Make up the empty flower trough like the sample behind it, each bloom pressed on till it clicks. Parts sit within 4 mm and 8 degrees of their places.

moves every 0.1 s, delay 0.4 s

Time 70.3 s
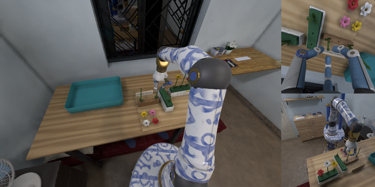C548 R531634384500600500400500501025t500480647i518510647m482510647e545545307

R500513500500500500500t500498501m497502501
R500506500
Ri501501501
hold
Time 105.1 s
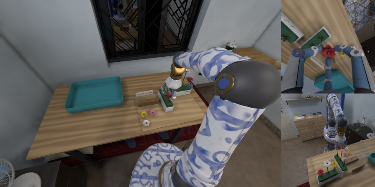C548 R548629366499600500420499440040t500472646i524514646m476514646e551536290

R501501501500500500500
hold
hold
hold
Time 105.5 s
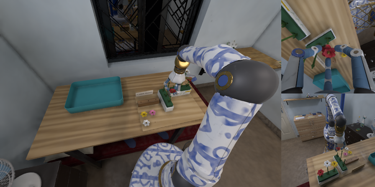C548 R553626371499600500426500433039t500472646i524514646m476514645e554538293

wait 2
R500502500
R501505500
R501508500
R502510500
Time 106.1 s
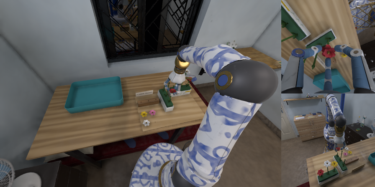C548 R553626371499600500425499433039t500472646i524514646m476514645e554538294

R501510500
R501509500
R501507500
R500506500i494495498m507496498
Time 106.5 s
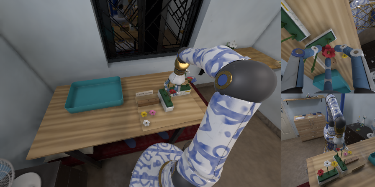C548 R553629371499600500425499433039t500472646i524514646m476514645e554539294

R499505500
R498504501
R499503501
R500502500
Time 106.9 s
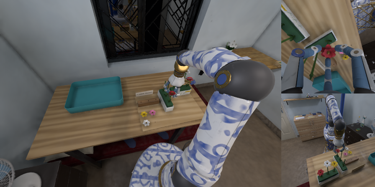C548 R554633371499600500425499433041t500472646i525515646m475514645e555539296

R500501500
hold
R500500500
hold
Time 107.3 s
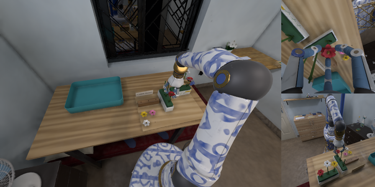C548 R553634372499600500425499433042t500471646i526514646m475514646e555540296

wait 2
R500501500t500505498i494496497m506497498
R500502500t500503499i496497498m504498499
Rt500501500i498499500m501499500
Rt500499500i500500501m499500500
Ri501501500
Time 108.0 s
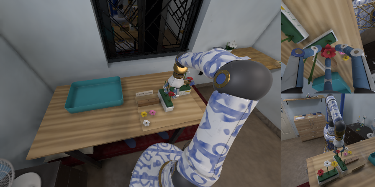C548 R553635372499600500425499433042t500471646i526514646m475514646e555540297

R501500500t500499500i501501500m498501500
Rt500498500i502501500
hold
Rt500498500
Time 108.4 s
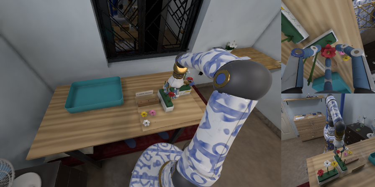C548 R553635372499600500425499433045t500470646i527515647m473515646e555540297

Ri501501500m499501500
Rt500499500
hold
hold
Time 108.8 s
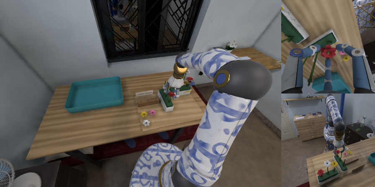C548 R553635372499600500425499433049t500468646i529516647m472516646e556540297

R500495499
R499490499
R499487499
R500488499
R500493499
R500497500
hold
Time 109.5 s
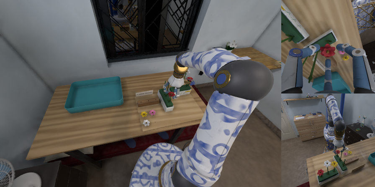C548 R553633371499600500425499433051t500466646i529517647m471517646e555539296

Rt500503500i497499500m502499500
Rt500508500i492496500m507496500
Rt500512500i489494500m510495500
Rt500512500i489494500m510495500
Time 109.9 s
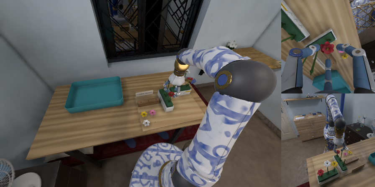C548 R553630371499600500425499433051t500466646i529517647m471517646e555539295

Rt500512500i489493500m510494500
Rt500511500i490494500m510494500
Rt500505500i495497499m506496500
Rt500504500i496498499m504497500
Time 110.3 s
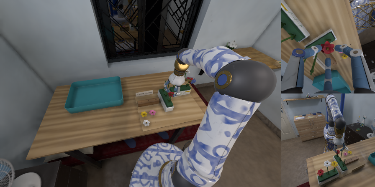C548 R553630371499600500425499433037t500474647i523513647m477513646e555539295

Rt500502499i496498498m503498499
Rt500506497i492495496m506497496
R500501500t500501500i499499500m501499500
R500504500t500503499i498498499m504498498
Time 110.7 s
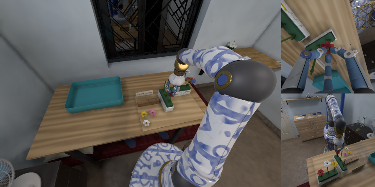C548 R553630371499600500425499433011t500487647i512507647m488507647e555539295

R500508500t500505498i495497497m507496497
R500508500t500498501i502501501m499501501
R500506499i503502502
R500505499
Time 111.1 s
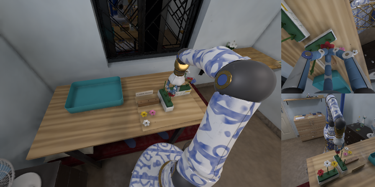C548 R553630371499600500425499433001t500491645i507504645m492505645e555539295

R500507500t500496502m498501502
R500509501i503502502m497501502
Rt500495502m497502502
R500509500t500495503i504502503m496502503
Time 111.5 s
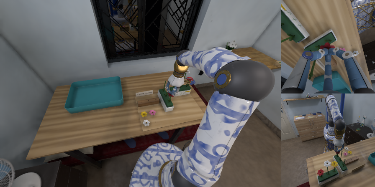C548 R553632371499600500425500433001t500492645i507504645m492504645e555539296

Rt500494503i504503503
Ri505503503
Rt500493503m495503503
R501508500t500493504i506504504
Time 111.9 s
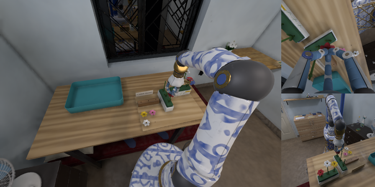C547 R553633372499600500425500433001t500492645i507504645m493504645e555539296

R501504500499500500500t500492504m494504504
R500501500499500499500i507505504
R500500500t500492504m494504504
R500501500
R500501500t500497501
Rt500503498m496502501
R500501500t500505497i502500501m496501501
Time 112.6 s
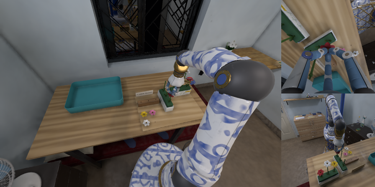C548 R553632371500600500425500433006t500488647i509506647m491505647e555539296

R500500500i501500501
R500499500t500503499i501499500m498500500
R500497500i500499500m499500500
R500494500i498498499m502499499
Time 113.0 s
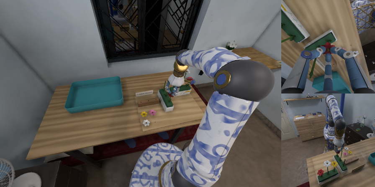C548 R553632371500600500425500433013t500484649i512508648m489507648e555539296

R500491500i497498499m503498499
R500490500i497499499
R500491500i498499499m502499499
R500493500
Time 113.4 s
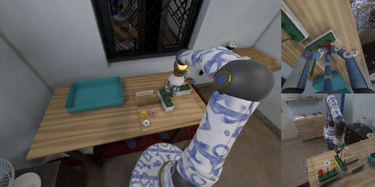C548 R553631371500600499425500433011t500489647i513507648m487507648e555539295

R500495500
R500497499
hold
hold
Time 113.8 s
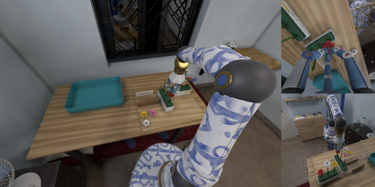C548 R553627371500600500425500433006t500489647i510506647m490506647e554538294

R500500500
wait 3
R495501498500504500500t500495500i505503500m496502500
R489502496500508500500t500489500i509505500m491505500
R482503493500514500500t500485500i513508500m487508500
R477504491500518500500t500483500i515509500m485509500
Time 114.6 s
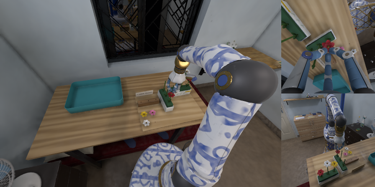C548 R553626371500600500425500433006t500489647i509505647m490506647e554538294

R475504490500519500500t500486500i513508500m487508500
R475504490500519501500
R474505491500520501500
R474505490500520500500
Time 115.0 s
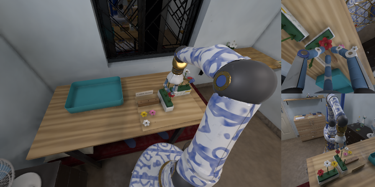C548 R549627370500600500418500442024t500479647i517510647m483510647e552537293

R475505490500520500500
R475504490500520500500
R475504490500519500500
R475505491500519501500
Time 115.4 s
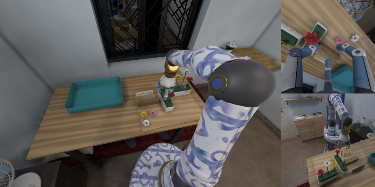C548 R538629366500600500405500468053t500465647i530517647m470517647e547536290

R476506491500520501500
R477506491500520500500
R478507491500520500500
R480509492500519501500
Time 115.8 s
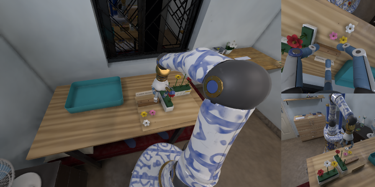C548 R527631362500600500400500496054t500465647i530518647m470518647e543535289

R483511494500519501500
R484515494500519500500
R484524494499513500500
R484534494
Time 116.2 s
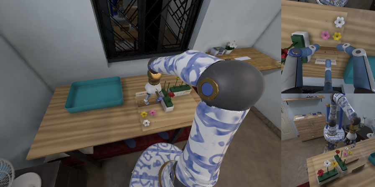C548 R517634358500600500403500526054t500465647i530518647m470518647e540534288

R489543496500501500500
R495545498
R499536500
R500524500
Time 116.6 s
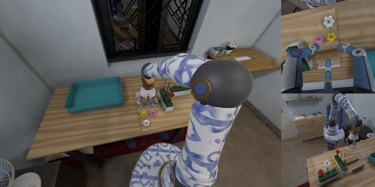C548 R510641355500600500413500549054t500465647i530518647m470518647e537536291

R500511499
R500503500
hold
hold
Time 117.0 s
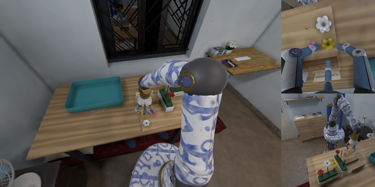C548 R507658354500600500413500550054t500465647i530518647m470518647e535541300

hold
hold
hold
R500504499
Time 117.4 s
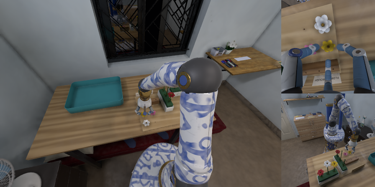C548 R507661354500600500413500550054t500465647i530518647m470518647e535542302

R500509499
R500515499
R501517499500501500500
R500514500
R500509500
R500504500
hold
